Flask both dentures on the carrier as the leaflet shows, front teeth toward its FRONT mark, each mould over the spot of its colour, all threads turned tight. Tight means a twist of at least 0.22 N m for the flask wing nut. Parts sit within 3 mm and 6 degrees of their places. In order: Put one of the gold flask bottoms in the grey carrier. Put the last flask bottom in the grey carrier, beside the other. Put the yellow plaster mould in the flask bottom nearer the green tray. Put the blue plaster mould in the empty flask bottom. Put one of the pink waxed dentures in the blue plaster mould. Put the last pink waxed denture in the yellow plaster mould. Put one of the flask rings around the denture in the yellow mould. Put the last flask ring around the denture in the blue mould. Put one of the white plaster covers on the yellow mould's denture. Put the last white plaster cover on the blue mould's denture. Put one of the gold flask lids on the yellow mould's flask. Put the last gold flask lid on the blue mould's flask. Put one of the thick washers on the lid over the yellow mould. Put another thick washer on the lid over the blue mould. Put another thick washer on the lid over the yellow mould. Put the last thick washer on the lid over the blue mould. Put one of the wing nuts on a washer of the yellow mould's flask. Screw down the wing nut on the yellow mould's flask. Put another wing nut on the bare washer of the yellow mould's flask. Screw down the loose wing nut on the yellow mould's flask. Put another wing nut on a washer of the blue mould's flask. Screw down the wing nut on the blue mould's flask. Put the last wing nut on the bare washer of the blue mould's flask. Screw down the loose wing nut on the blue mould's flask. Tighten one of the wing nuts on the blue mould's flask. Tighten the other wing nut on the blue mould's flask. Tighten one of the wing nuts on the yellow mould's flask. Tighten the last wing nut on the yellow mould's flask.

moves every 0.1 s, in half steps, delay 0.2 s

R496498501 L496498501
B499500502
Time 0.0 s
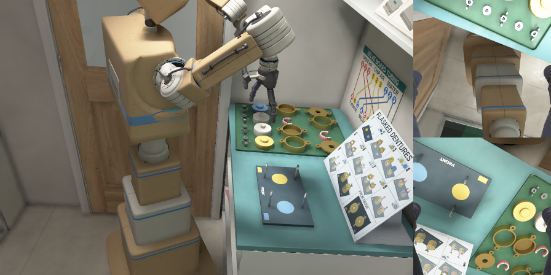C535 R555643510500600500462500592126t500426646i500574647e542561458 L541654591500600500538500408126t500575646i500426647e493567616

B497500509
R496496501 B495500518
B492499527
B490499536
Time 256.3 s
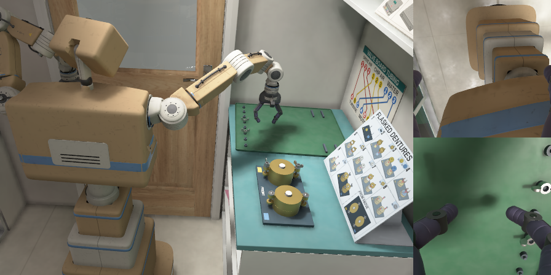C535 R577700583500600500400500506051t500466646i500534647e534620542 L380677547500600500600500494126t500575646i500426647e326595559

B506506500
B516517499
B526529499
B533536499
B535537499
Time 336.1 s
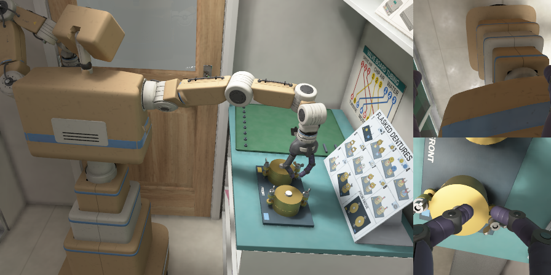C535 R586686474500600500598500521017t500483646i500517647e535624508 L371677579500600500600500494126t500575646i500426647e316596591

R497498495500432500500
R498496500500412500500
R498496500500398500500
R496496499500394498500
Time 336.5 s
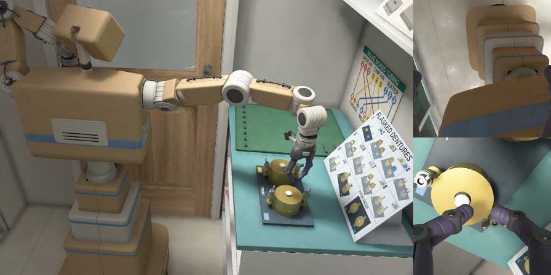C535 R586686471500600500583500556017t500483646i500517647e533622505 L371677579500600500600500494126t500575646i500426647e316596591

R496498499500392498500
R498496500500392498500
R498496500500394500500
R498498500500394500500
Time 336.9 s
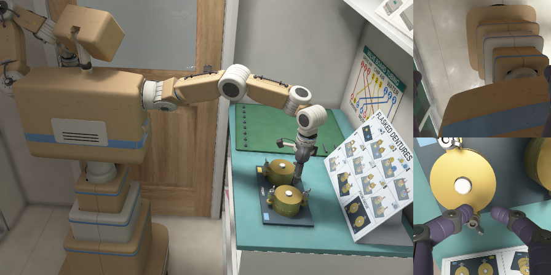C535 R585686471500600500520500598017t500483646i500517647e529617503 L371677579500600500600500494126t500575646i500426647e316596591

R497496497500394498500
R497496497500396498500
R496496499500412500500
R498498500500430500500
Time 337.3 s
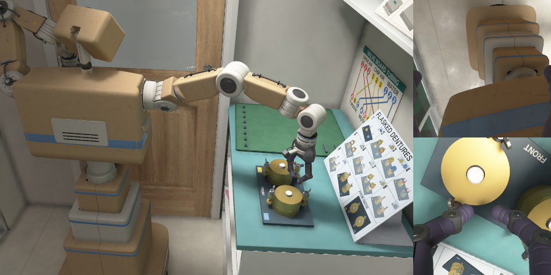C535 R585686471500600500446500584017t500483646i500517647e528614503 L371677579500600500600500494126t500575646i500426647e316596591

R498498500500458500500
R498498500500482498500
hold
hold
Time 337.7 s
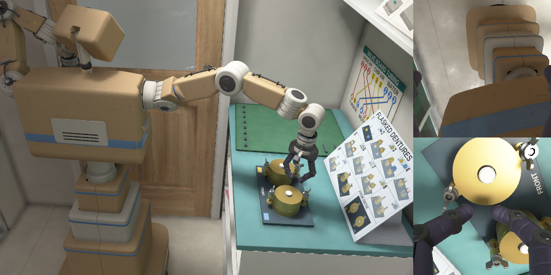C535 R585686471499600499415500553017t500483646i500517647e527613503 L371677579500600500600500494126t500575646i500426647e316596591

hold
B504502500
B513509500
R496494501500500500500 B525517499
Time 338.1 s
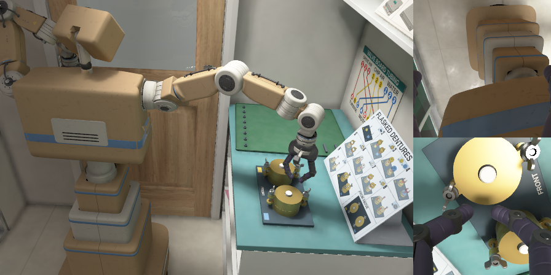C535 R585686471500600500415500553017t500483646i500517647e527613504 L371677579500600500600500494126t500575646i500426647e316596592

B535524499
B541528499
B544530500
B543528500
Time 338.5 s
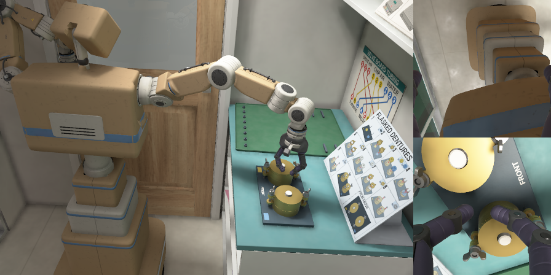C535 R578686483500600500415500553017t500483646i500517647e521612513 L364677591500600500600500493126t500575646i500426647e310596601

B538525499
B528519499
B515510500
hold
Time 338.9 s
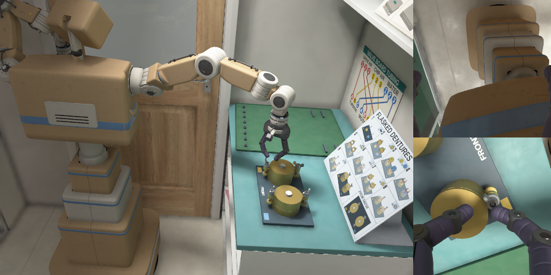C535 R568685500500600499415500553017t500483646i500517647e511613530 L354677609500600499600500493126t500575646i500426647e301596619

hold
hold
hold
hold
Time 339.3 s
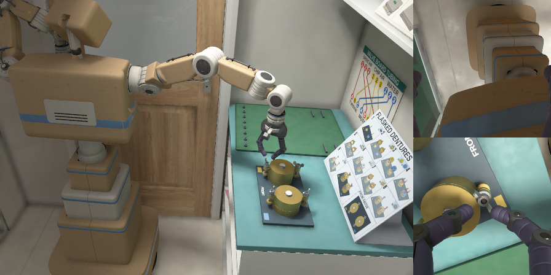C535 R567686502500600500415500553017t500483646i500517647e509613534 L353676610500600500600500493126t500575646i500426647e299595623

hold
hold
R499502498 L499498498
R498516501
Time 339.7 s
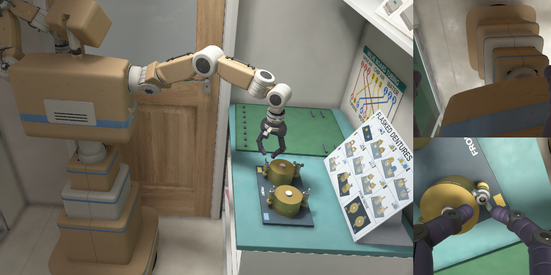C535 R567686502500600500415500553017t500483646i500517647e508613534 L353677611500600500600500493126t500575646i500426647e298596623

R499532504
R499540504
R498538501500504500500
R496522499500526500500
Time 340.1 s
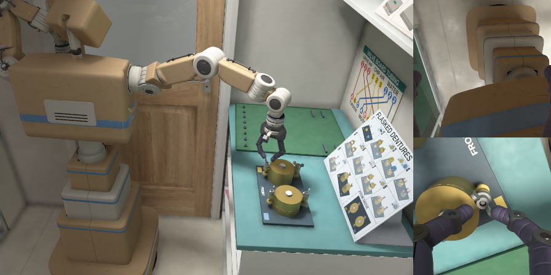C535 R567692503500600500415500553017t500483646i500517647e509615534 L353677611500600500600500493126t500575646i500426647e298596623

R499504498500550500500
R499496498500578500500
R498498500500594500500
R498498501500604500500
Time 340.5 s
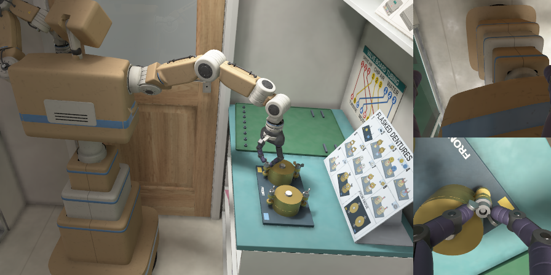C535 R567695502500600500437500578019t500482646i500518647e510616533 L353677611500600500600500493126t500575646i500426647e298596623

R498498500498608500500
R498498500500606500500t500501500i500498499
R500498500500608500500
R500498500500608500500
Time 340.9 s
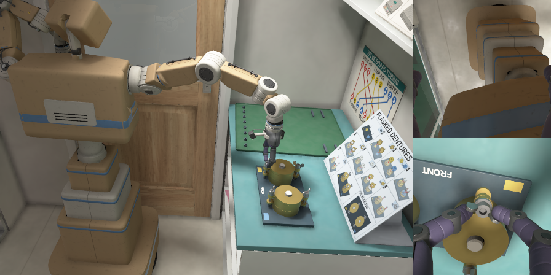C535 R567695502500600500499500600020t500482646i500518647e511618533 L353677611500600500600500493126t500575646i500426647e298596623

R500498500500608500500
R500498500500610500500t500502500i500498500
R498496500500610500500
R499496498500608500500i500498500
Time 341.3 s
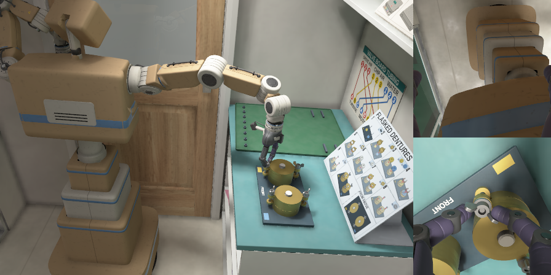C535 R567695503500600500570500572020t500481646i500517646e513622533 L353677611500600500600500493126t500575646i500426647e298596623

R499498498500608500500t500503499
R498498500500610500500
R498498500500606500500t500504499
R498498500500596500500i500498499
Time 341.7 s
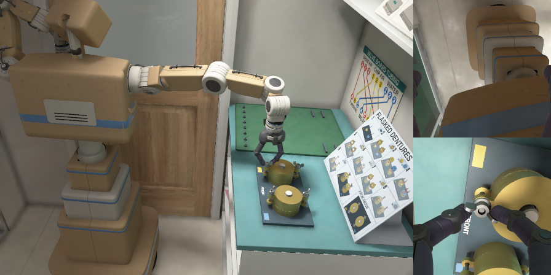C535 R567695503500600500600500493020t500481647i500517647e517630536 L353677611500600500600500493126t500575646i500426647e298596623

R498498500498582500500t500505499
R498498500498566500500e501502502
R499498498500552500500t500505498
R499498498500532500500
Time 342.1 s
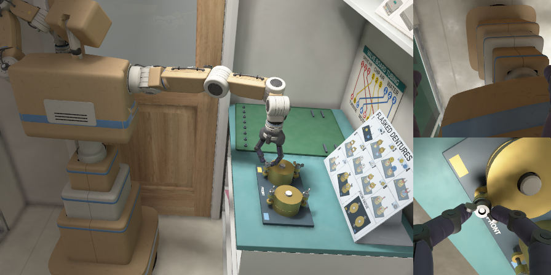C535 R567695503500600500582500443019t500481647i500517647e518633537 L353677611500600500600500493126t500575646i500426647e298596623

hold
Rt500507498i500496499
hold
R498496500500506500500i500495499
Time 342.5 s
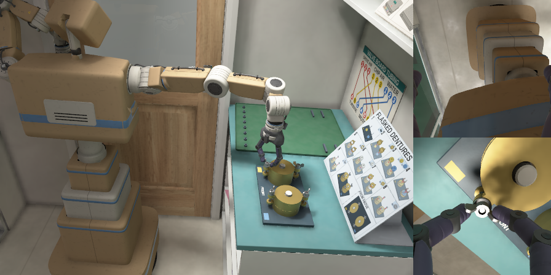C535 R567695503500600500572500431022t500480647i500519647e518633537 L353677611500600500600500493126t500575646i500426647e298596623

R499496498500498500500t500508497i500495498
R499498498500488498500
R498498500500484498500t500509497i500495498
R498492500500484500500t500502498i500502499
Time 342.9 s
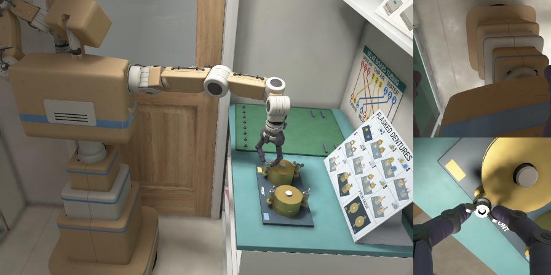C535 R567695503500600500576500435020t500481646i500518647e518632537 L353677611500600500600500493126t500575646i500426647e298596623

R499470498t500487499i500516499
R496442499t500475499i500528499
R484420506t500473498i500527499
R467412515t500485500i500514500
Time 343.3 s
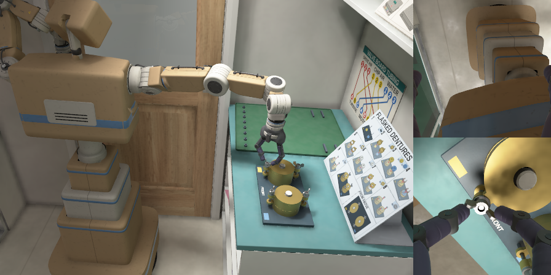C535 R567692503499600500581500441033t500475645i500525646e518631537 L353677611500600500600500493126t500575646i500426647e298596623

R451410523t500496501e471420509
R439414530i500499501e450400502
R434416535502498500500e433394498
R434420535t500501500e426404498
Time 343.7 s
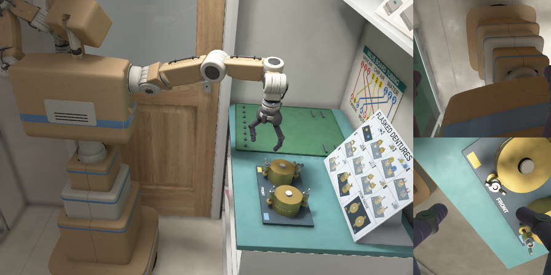C535 R561674506500600499580499440072t500455646i500544646e514619539 L353677611500600500600500493126t500575646i500426647e298596623

R446436528e439430505
R460452521e456450510
R477476511
hold
